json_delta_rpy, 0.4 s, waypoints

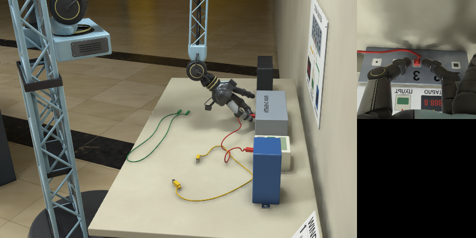R 650 -335 833, 62 -40 -68, 54 84 0, 25, tips 0 -25 175, 30 125 157, 0 24 178, -30 125 157. Base. Camera -224 -1783 1579, 33 85 -41, 92 -39 -5

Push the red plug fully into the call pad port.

{"arm": {"position": {"x": -25.7, "y": 17.7, "z": 54.8}, "thumb": {"thumb_x": 0.0, "thumb_y": -0.9, "thumb_z": -0.1}, "index": {"index_x": 0.0, "index_y": 1.1, "index_z": -0.1}, "middle": {"middle_x": 0.0, "middle_y": -0.3, "middle_z": 0.3}, "ring": {"ring_x": 0.0, "ring_y": -0.1, "ring_z": 0.1}}}
